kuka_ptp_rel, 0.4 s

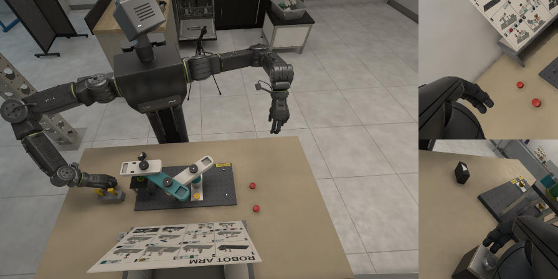R joints 87 91 -124 111 122 -47 -93, 307 -350 30, 0 0 -100, 6 100 0, 50, tips 12 8 104, 20 71 105, 5 70 105, -9 34 55, -18 33 50. L joints 118 102 -100 119 92 -71 3, 403 418 288, 0 0 -100, -96 27 0, 50, tips 13 -8 105, 20 -71 105, 6 -71 105, -8 -34 55, -18 -32 50. Torso joints 749. Base. Camera 814 36 899, -57 15 -81, 30 95 -3

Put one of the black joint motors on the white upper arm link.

R: GRIP(26.3)
R: SET_thumb({thumb_x 0.1, thumb_y 11.2, thumb_z 0.1})
R: SET_index({index_x -0.5, index_y -10.4, index_z 0.1})
R: SET_middle({middle_x 0.0, middle_y -10.3, middle_z 0.0})
